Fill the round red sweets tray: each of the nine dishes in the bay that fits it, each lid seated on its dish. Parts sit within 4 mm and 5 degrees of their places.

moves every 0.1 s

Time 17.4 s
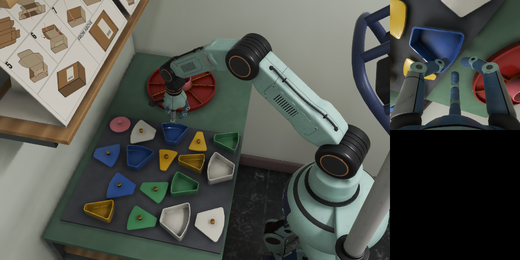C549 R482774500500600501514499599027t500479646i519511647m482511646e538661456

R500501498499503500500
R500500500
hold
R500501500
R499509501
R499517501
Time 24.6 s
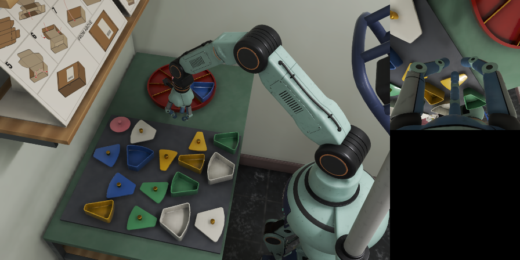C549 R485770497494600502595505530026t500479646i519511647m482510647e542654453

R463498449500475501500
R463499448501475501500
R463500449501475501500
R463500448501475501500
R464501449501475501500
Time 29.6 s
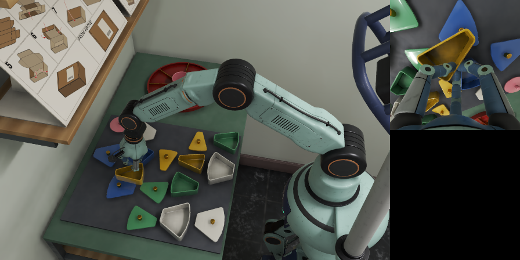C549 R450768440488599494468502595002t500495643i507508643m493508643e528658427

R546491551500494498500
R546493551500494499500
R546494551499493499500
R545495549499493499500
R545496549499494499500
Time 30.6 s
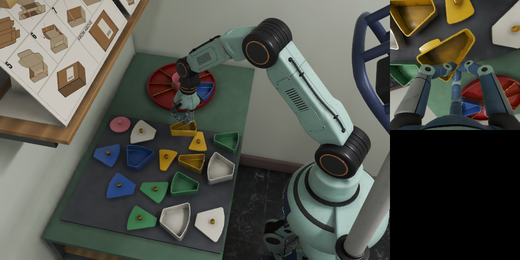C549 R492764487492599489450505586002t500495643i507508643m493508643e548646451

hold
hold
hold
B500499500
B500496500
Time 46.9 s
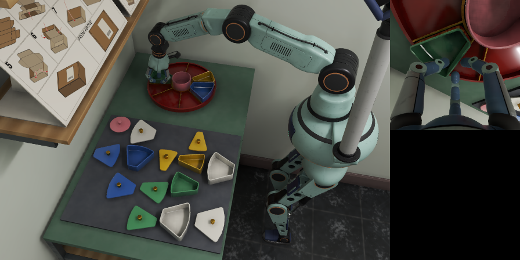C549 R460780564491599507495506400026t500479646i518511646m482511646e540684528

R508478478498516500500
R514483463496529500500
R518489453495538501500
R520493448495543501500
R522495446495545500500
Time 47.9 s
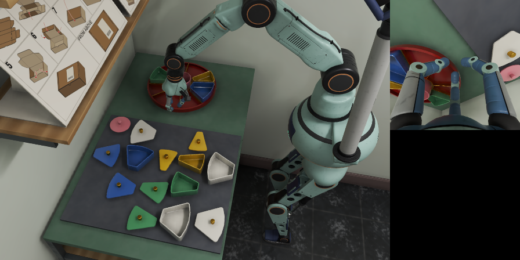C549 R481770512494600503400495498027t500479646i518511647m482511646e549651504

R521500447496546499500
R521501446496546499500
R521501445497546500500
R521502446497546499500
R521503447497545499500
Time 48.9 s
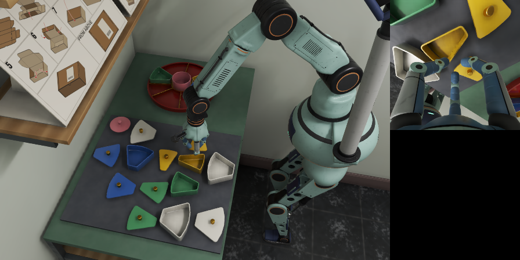C549 R502773461499600500489499599027t500479646i518511647m482511646e556644479

R504504491499507499500
R501501497
hold
hold
R498508502500499500500
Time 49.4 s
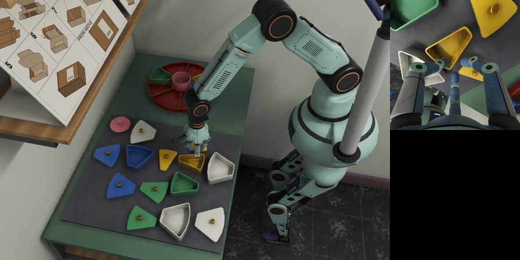C549 R502774460500600500492500600027t500479646i518511647m482511646e556645478

R498517503
R498520502500499500500
R499518500
R500511499
hold
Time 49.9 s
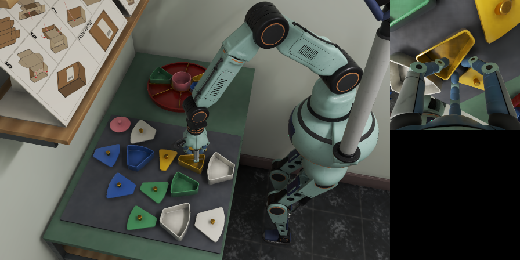C549 R502783460500600500491500600027t500479646i518511647m482511646e551650477

hold
hold
Rt500509500i493496500m506496501
Rt500518494i488492495m511493496
Rt500519493i487492494m512493495
Rt500519490i487492492m513492492
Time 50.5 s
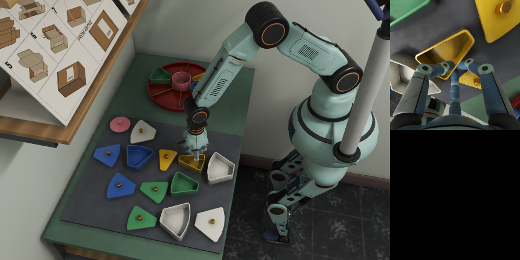C549 R502782460500600500491500600006t500491644i510507644m490507644e551650477

Rt500518490i488491491m512492492
Rt500518490i489489491m511490491
Rt500518490i491489493m509490493
Ri492489493
Rm507489493
Ri493488493
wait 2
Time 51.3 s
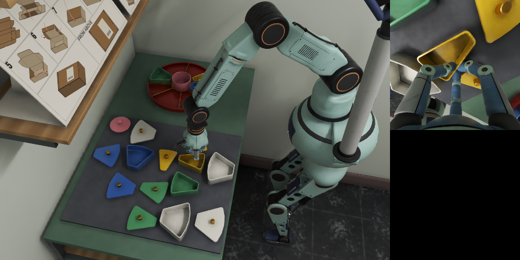C549 R502782460500600500491500600002t500495644i507508643m493508643e551650477

R499488503500499500500
R497477507500495500500
R492476519500480499500
R486481531500465498500
R483486538500457498500
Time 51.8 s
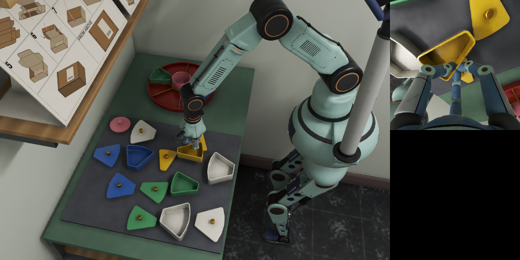C549 R498773468501600500463501593002t500495644i507508643m493508643e554646482

R482489539500454498500
R482491540500452498500
R482493539500453498500
R482494540500452499500
R482494540500452499500
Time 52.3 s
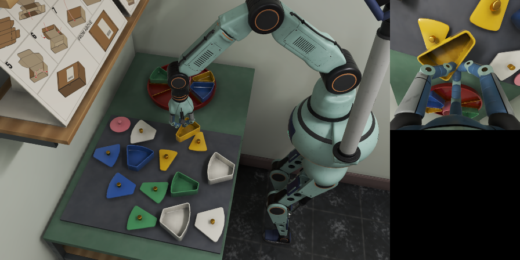C549 R489769489504600501405504532002t500495644i507508643m493508643e551648492

R482494540501452499500
R483495539501453499500
R482495540500452499500
R483496539500453499500
R483496539500453500500
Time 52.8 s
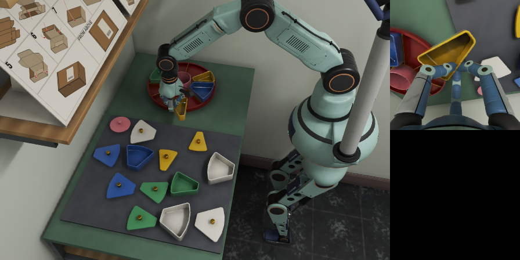C549 R479766511504600504416506446002t500495644i507508643m493508643e547654502

R482496539500452500500
R483497538501453500500
R483498539501453500500
R482499540501452500500
R483501539500453500500
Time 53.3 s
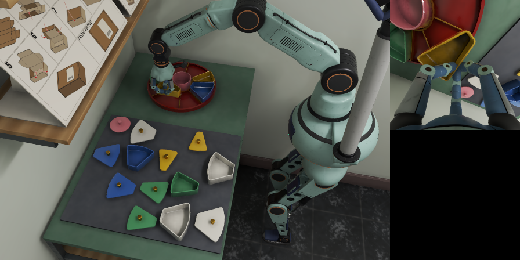C549 R469765533500600505490505401002t500495644i507508643m493508643e544662512

R484503537500455500500
R485505535500459500500
R489509526501471501500
R493512516501484501500
R496508507
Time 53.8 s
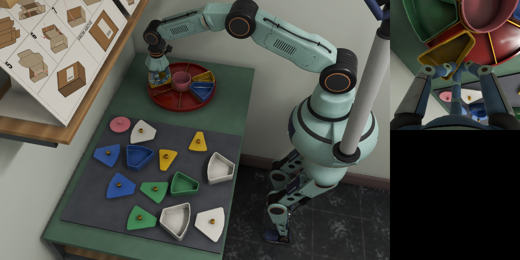C549 R462769548498600504549504413002t500495644i507508643m493509643e540674520

R499503502500498500500
hold
hold
R499504501502501499500
R499510503503501497500
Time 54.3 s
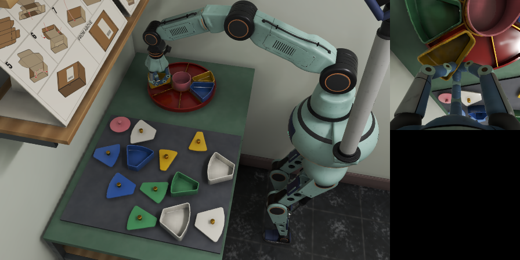C549 R461770549498600505550505414002t500495644i507508643m493509643e539676521

R499520502
R500527501
R500524500
R500516500
R500508500
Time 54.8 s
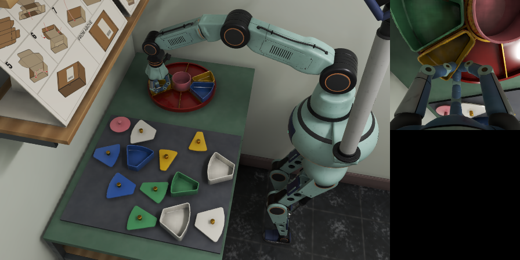C549 R461781550501600506550505414002t500495644i507508643m493509643e537684521

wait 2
Rt500513492i494493495m506493495
Rt500504498i498497499m502497499
R500499499t500499500i501500500m499500500
Rt500497500i503501500m497501500
Rt500495500i505502500m495502500
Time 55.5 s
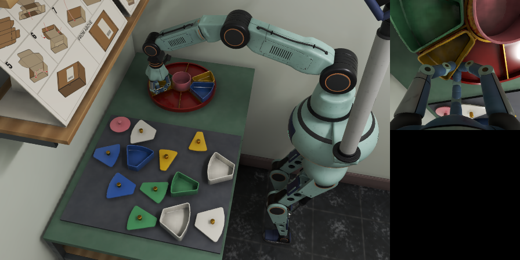C549 R461782549500600506550505414006t500493644i508510644m492510643e537684521

Rt500487501i510503502m490503502
Rt500487502i511502503m489503503
Rt500491502i506500503m494500503
R500498499
R500489497500502500500
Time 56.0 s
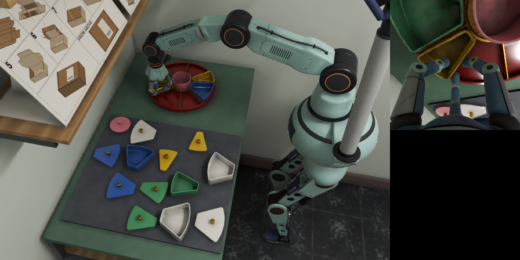C549 R461781549500600506550505414027t500479646i518512647m481512646e537684521

R499479493500506500500i500499500
R498480484500520502500
R496485474500536503500
R495491469499544504500
R495494468499545504500
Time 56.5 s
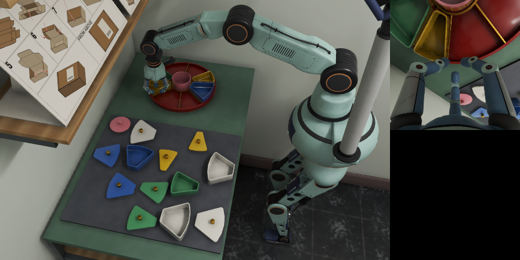C549 R460773539499600507506507400026t500479647i518511647m482511647e538676515

R496496468498546504500
R496497468498547504500
R495498468497547504500
R495498469497547504500
R495499469497546503500
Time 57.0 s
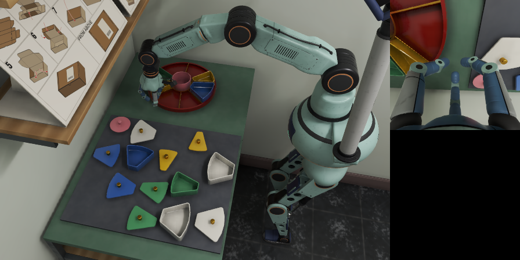C549 R458771523497600506433502426026t500479647i518511647m482511647e538672507

R495499468497546503500
R496499469497546504500
R496499469497546504500
R496500469496545503500
R495500469496546503500
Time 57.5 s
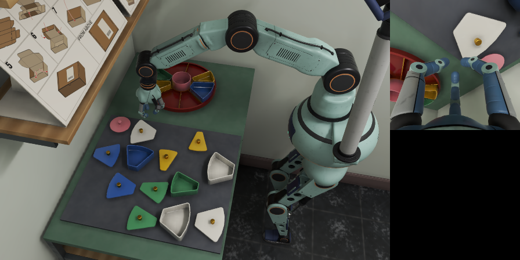C549 R455771505494600505401494511026t500479647i518511647m482511647e537671498

R495500468496547504500
R495501468496546504500
R495501469495545503500
R496502468495546503500
R496502468495547504500
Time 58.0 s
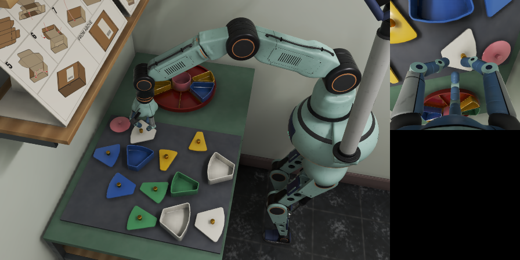C549 R453771489492600504438492578026t500479647i518511647m482511647e537672490

R495502468495546504500
R495503470494544503500
R496504472494541503500
R497505478496531502500
R498506484498520501500
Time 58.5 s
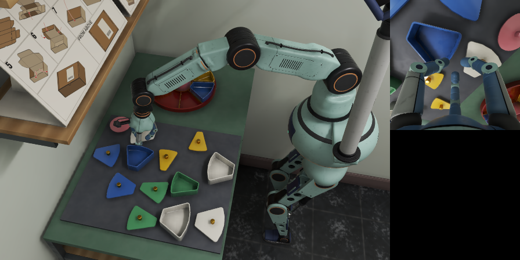C549 R450773472488599503520499598026t500479647i518511647m482511647e536675482

R499504492499509501500
hold
hold
hold
R499509501
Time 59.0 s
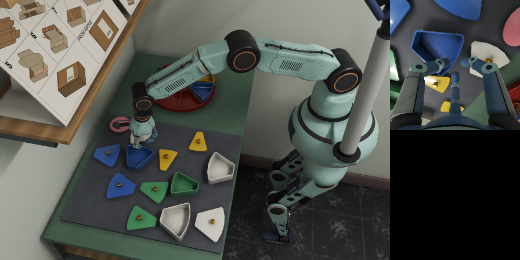C549 R450774470488599503527500596026t500479647i518511647m482511647e536676481

R498517503499500499500
R498521502
R499518500500500500500
R500511500
R500503500
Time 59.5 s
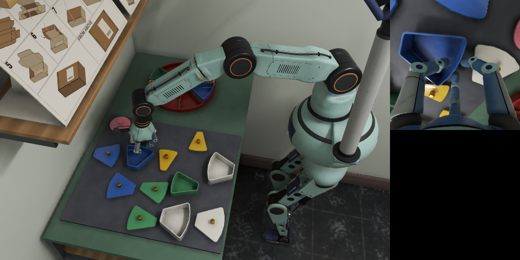C549 R450783470489599503527500596026t500479647i518511647m482511647e534683481

hold
hold
Rt500514498i491495498m509494498
Rt500519493i488493495m512492495
Rt500519492i488493494m512492494
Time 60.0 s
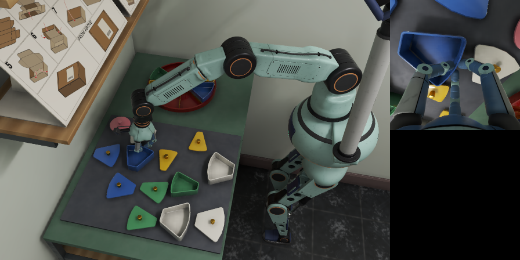C549 R450783470488599503527500596006t500492644i510507644m489507644e534683481

Rt500519490i488493493m512493493
Rt500518490i488491492m512491492
Rt500518489i489490491m511490491
Rt500518488i491489492m509489492
hold
Ri492489493m508489493
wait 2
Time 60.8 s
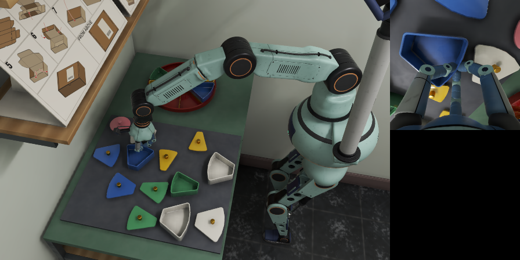C549 R450783470489599503527500596002t500496643i507508643m493508643e534683481

R501488502
R504477508
R512473524500502500500
R520478539500503500500
R524483549499504500500
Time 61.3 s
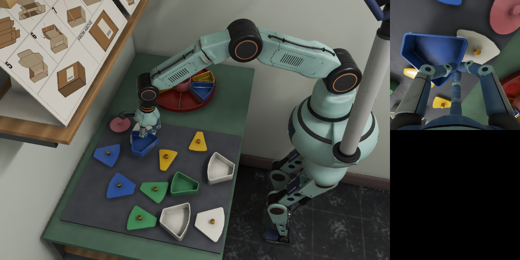C549 R455773482488599503530501595002t500496643i507508643m493509643e538670486

R526487555499505500500
R527489558499505500500
R528489557500504500500
R528490557500504500500
R528490557500505500500
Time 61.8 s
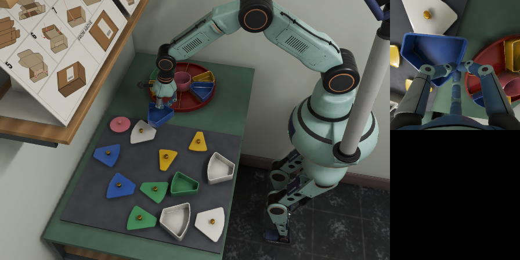C549 R469767510487599503537502593002t500496643i507508643m493509643e547654502

R528491557500505500500
R527492557500504500500
R527493556499504500500
R527494557499505500500
R528494557500505500500
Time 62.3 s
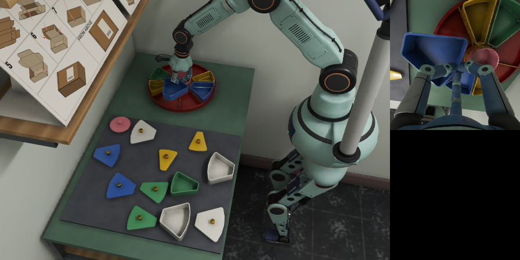C549 R485763544487599502546504589002t500496643i507508643m493509643e556647517

R528496557500504500500
R528496558500504500500
R528496557500505500500
R528498557500505500500
R526501554499505500500
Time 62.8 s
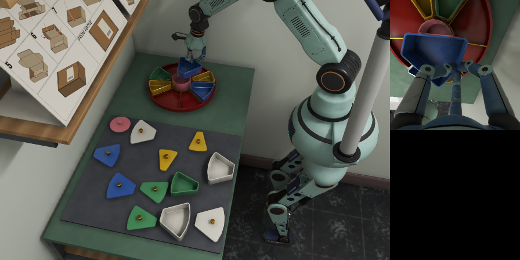C549 R500762576487599503554505584002t500496643i507508643m493509643e563646531

R524507548500504500500
R520512542500503500500
R513516528
R507518515
R503512505
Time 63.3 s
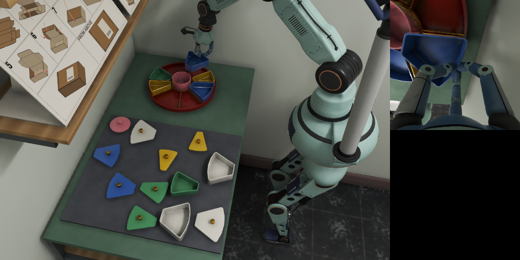C549 R507769592487599502557506582002t500496643i507508643m493509643e565653543

hold
hold
hold
R499503498500502500500
R499509496500503499500
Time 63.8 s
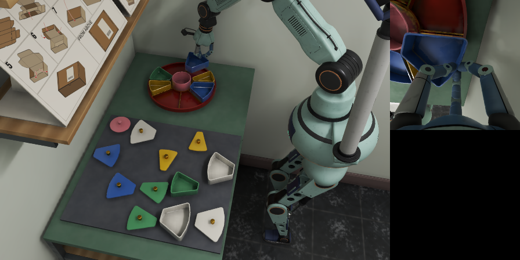C549 R507771591487599503558505581002t500496643i507508643m493509643e565653543

R499520497
R500528499
R500524500
R499516500
R500508500
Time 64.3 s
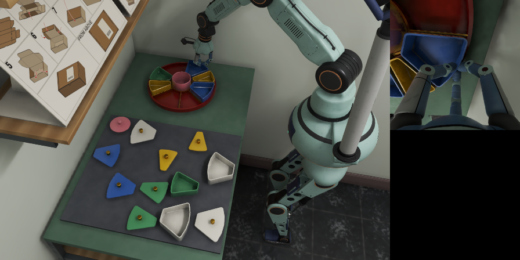C549 R507782591488599503559505581002t500496643i507508643m493509643e561660545

R500502500
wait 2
Rt500509495i496494497m504494497
Rt500499500i499500500m501500500
Rt500498500i502501500m498501500
R501499501t500496500i504502500m496502500
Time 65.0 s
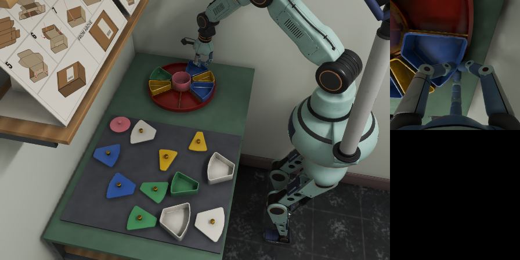C549 R507782591488599503559505581006t500493644i508510643m492510643e561660545

Rt500490501i508502501m492502501
Rt500487502i509502502m491502502
Ri506500502m494500502
Rt500494502i503500502m496500502
R500498499i502500501
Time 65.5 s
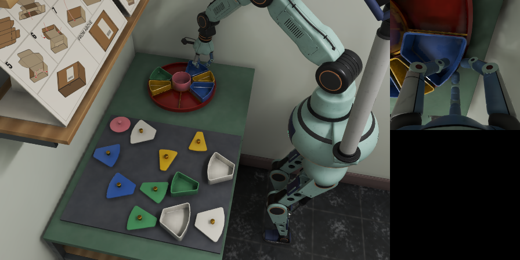C549 R508782591488599503559505581025t500479646i517511646m483511646e561660545

R500488496i501500501
R501477489500497500500
R502477470501490499500
R503484451502482498500
R502489439502477497500
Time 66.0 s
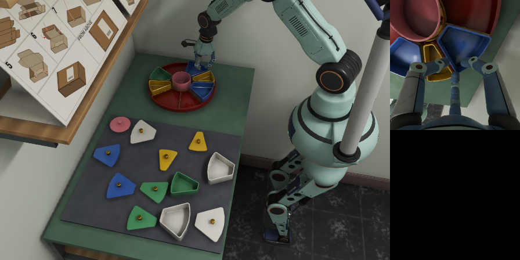C549 R508773578488599503546503589026t500479647i518511646m482511646e564650537

R503494435502475497500
R504496432502474497500
R504496433501475497500
R504496432501475497500
R503497433501474497500
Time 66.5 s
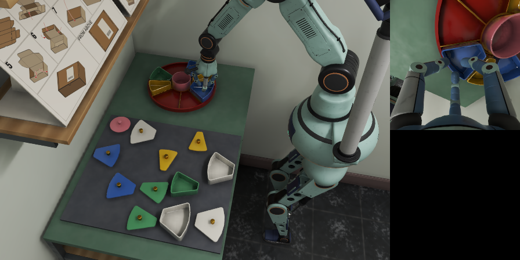C549 R511770539492600503496497600026t500479647i518511646m482511646e564639518

R503499431500474497500
R503500431500474498500
R503500432500474498500
R504501432500474497500
R504502433500474497500
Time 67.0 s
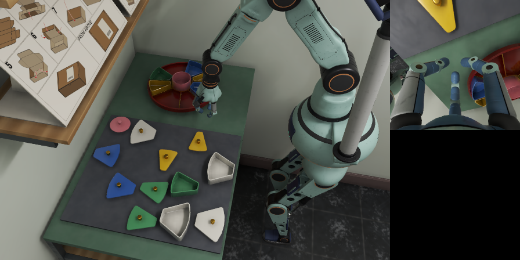C549 R513770506495600502453496588026t500479647i518511646m482511646e565635500

R503503431500474498500
R503503432499475498500
R504504433499475498500
R504505437499476498500
R503505445499479498500
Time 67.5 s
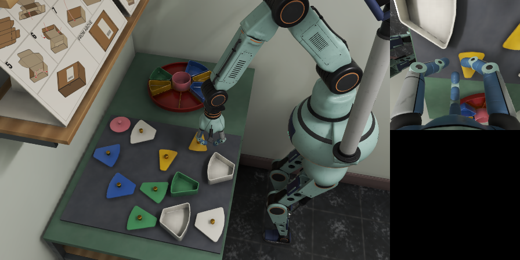C549 R516772467499600501415499553026t500479647i518511646m482511646e563636483

R502506458499485498500
R500507472499491499500
R500505487
hold
R500500500499500500500
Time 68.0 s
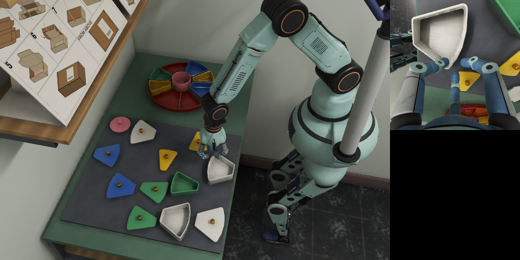C549 R517774456500600500410500543026t500479647i518511646m482511646e562639476

hold
hold
R499509501
R499517501
R500520500
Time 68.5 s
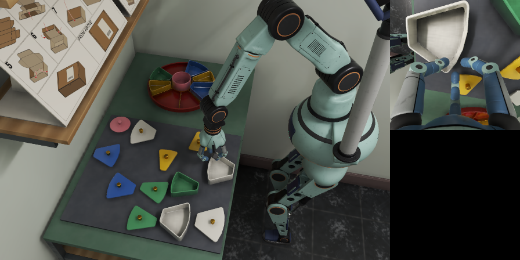C549 R517779457501600500410500543026t500479647i518511646m482511646e559642475

R500517500500500501500
R500510500
hold
hold
R500500500t500509501i494496501m506496501
Rt500518493i488493495m511493495
